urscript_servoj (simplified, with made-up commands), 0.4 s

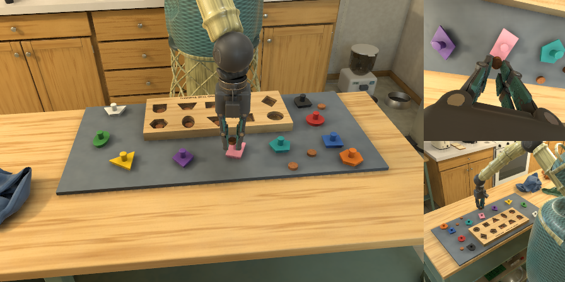R joints 132 -12 20 90 -12 -42 32, 770 67 90, 0 0 -100, 2 100 0, 19. Torso joints 643. Base. Camera 1520 51 645, -80 -4 -60, -3 100 -2
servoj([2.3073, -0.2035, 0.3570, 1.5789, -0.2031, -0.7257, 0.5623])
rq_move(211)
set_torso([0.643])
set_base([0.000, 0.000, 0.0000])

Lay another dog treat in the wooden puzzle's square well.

servoj([2.4258, -0.2447, 0.4262, 1.7830, -0.1799, -0.6266, 0.6454])
rq_move(214)
